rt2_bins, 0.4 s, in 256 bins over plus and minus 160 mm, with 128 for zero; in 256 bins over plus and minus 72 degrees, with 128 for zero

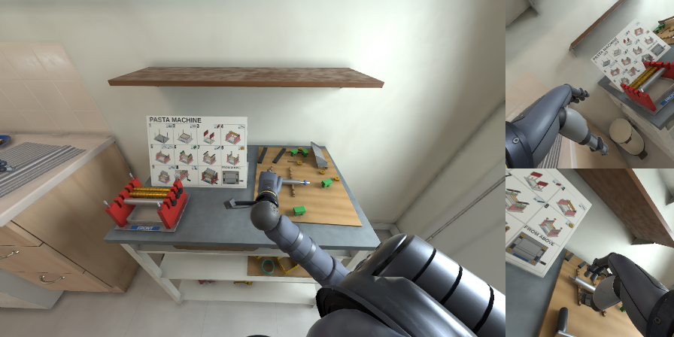R 481 -340 83, 44 -41 -80, 59 -54 60, 31, tips 15 24 124, 24 70 125, 6 70 125, -10 40 66, -21 39 59. L 693 322 254, 24 -29 -93, -59 71 -38, 96, tips 15 12 123, 21 -106 124, 4 -106 125, -13 -107 122, -28 -104 102. Base. Head -33 39. Camera 122 -47 538, 65 -43 -63, -55 -84 0

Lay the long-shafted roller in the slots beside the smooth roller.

0 130 63 112 127 128 135 172 128 128 128 128 128 128 128 128 128 128 128 128 128 128 128 128 128 128 128 128 128 0 128 128 128 128 128 128 128 128 128 128 128 128 128 128 128 128 128 128 128 128
